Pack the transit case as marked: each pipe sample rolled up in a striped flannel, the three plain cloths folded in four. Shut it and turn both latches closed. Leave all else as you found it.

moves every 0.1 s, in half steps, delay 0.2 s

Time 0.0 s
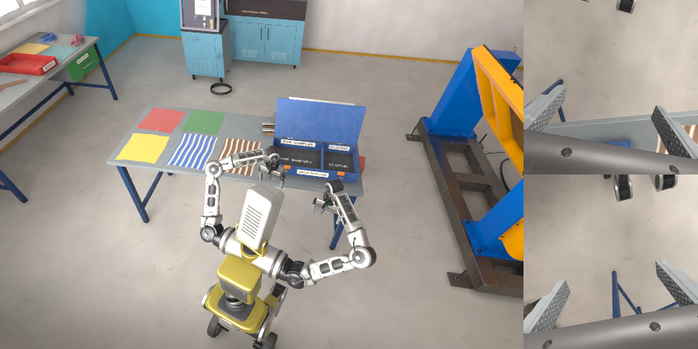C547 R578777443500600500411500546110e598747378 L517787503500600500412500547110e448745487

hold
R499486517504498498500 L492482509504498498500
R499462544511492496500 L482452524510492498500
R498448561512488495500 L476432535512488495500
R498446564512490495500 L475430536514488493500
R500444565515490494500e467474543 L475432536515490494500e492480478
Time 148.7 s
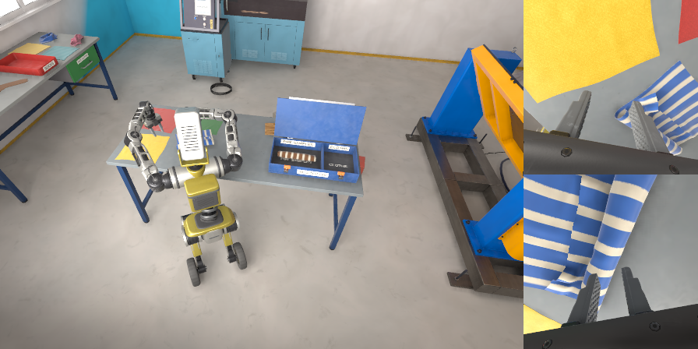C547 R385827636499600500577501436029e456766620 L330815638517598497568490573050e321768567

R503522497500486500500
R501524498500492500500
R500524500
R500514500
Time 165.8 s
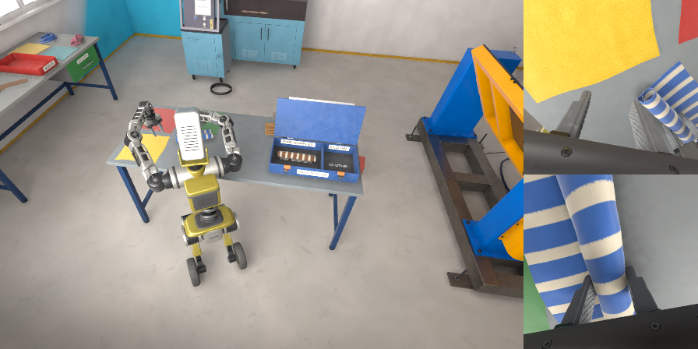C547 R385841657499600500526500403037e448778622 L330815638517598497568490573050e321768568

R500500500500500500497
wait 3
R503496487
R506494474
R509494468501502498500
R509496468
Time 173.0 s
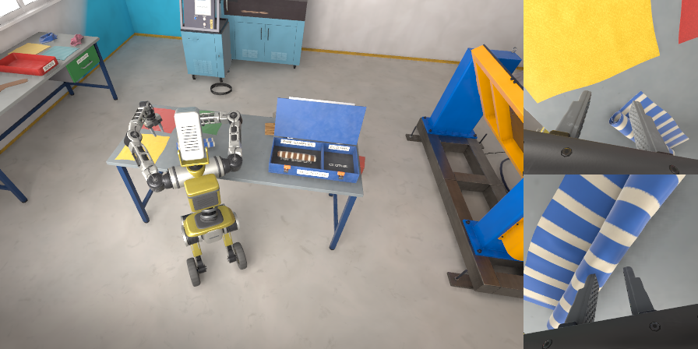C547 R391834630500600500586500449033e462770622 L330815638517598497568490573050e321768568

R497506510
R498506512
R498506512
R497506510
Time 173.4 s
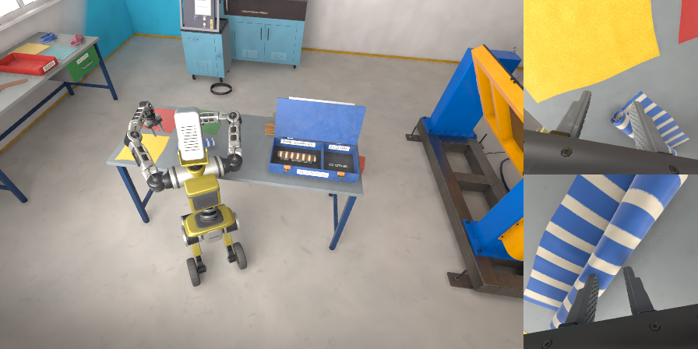C547 R390833633499600500586500449033e462771622 L330815638517598497568490573050e321768568

R495506512
R497506513500500497497
R498506512
R498506512
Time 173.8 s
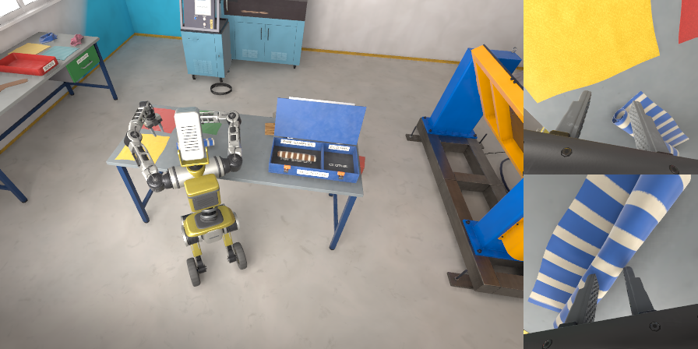C547 R390833635500600500586500449033e460771622 L330815638517598497568490573050e321768568

R498508512
R497508513
R498506512
R498506512500500500500
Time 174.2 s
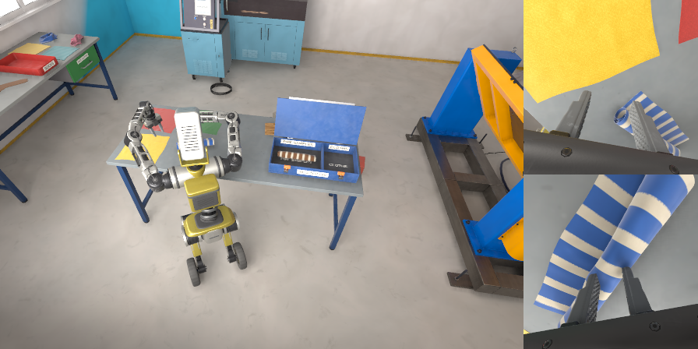C547 R389834638500600500586500449030e459772622 L330815638517598497568490573050e321768568

R498506512
R497508513
R497508513
R497506513
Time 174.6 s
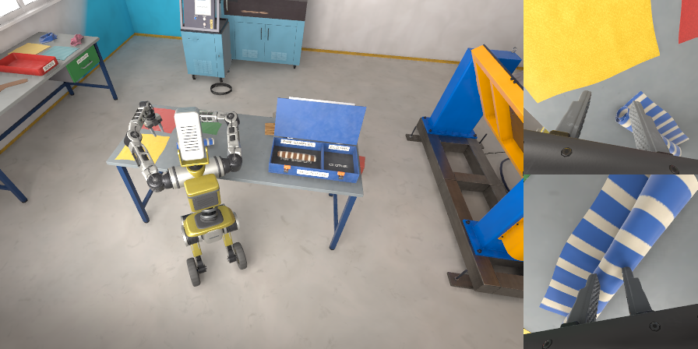C547 R388834640500600500586500449030e458772623 L330815638517598497568490573050e321768568

R497506513
R498506512
R498506512
R497506510
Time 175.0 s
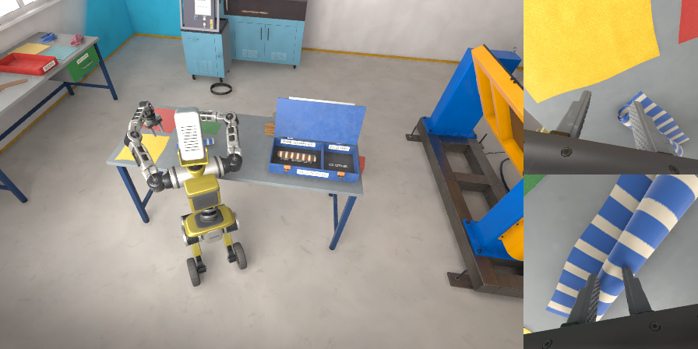C547 R388834643500600500586500449030e457773623 L330815638517598497568490573050e321768568

R497506513
R497508513
R497508513
R497508513
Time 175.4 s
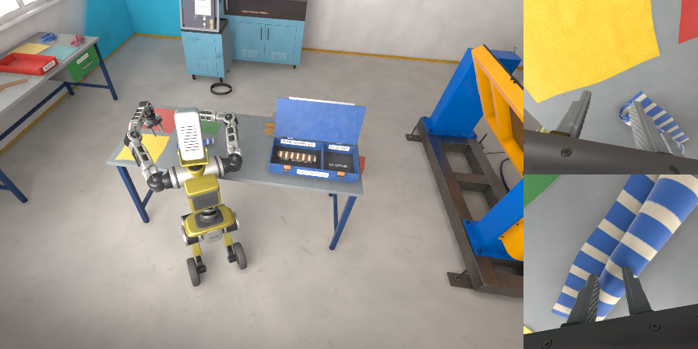C547 R387833646500600500586500449030e455774623 L330815638517598497568490573050e321768568

R498506509
hold
R499506502
hold
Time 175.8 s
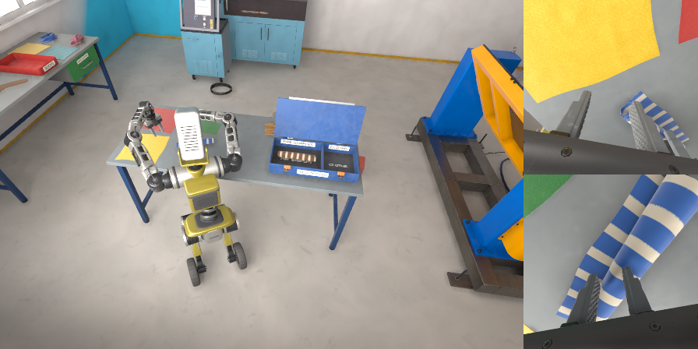C547 R387834647500600500586500449030e454774623 L330815638517598497568490573050e321768568

hold
R500502500
hold
R500500500
R500496500
R500490500
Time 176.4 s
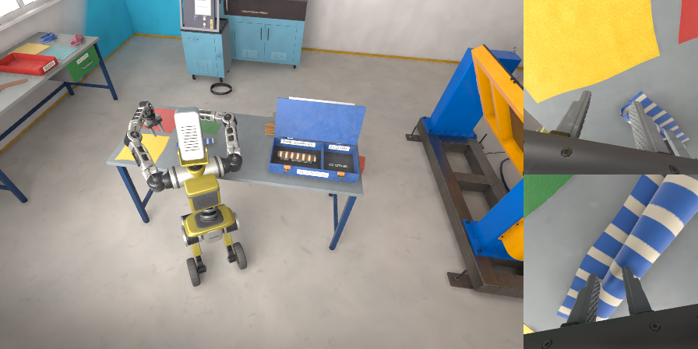C547 R387833648500600500586500449030e454774623 L330815638517598497568490573050e321768568

R498486499
R501486490
R504488480
R509492471
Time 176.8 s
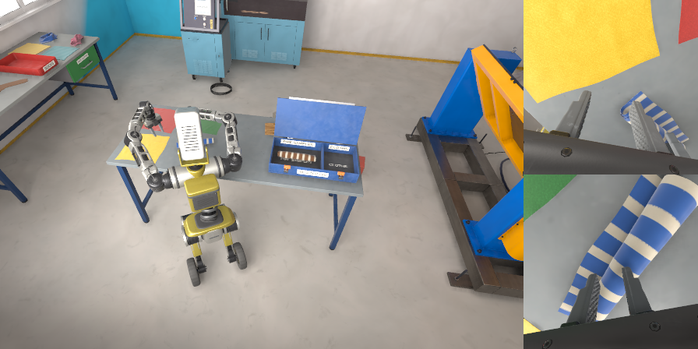C547 R387831647500600500586500449030e454773622 L330815638517598497568490573050e321768568

R510496467
R508500465
R507502467
R506500481
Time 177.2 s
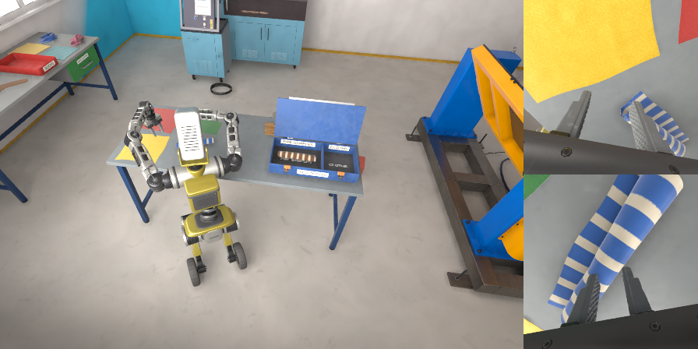C547 R389830640500600500586500449030e458771622 L330815638517598497568490573050e321768568

hold
hold
hold
R498508499
R500514497
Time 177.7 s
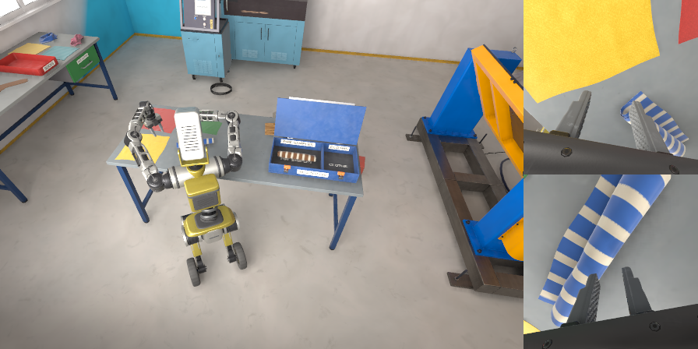C547 R389830637500600500586500449030e460770622 L330815638517598497568490573050e321768568

R501518498
R500516500
R500510500
hold
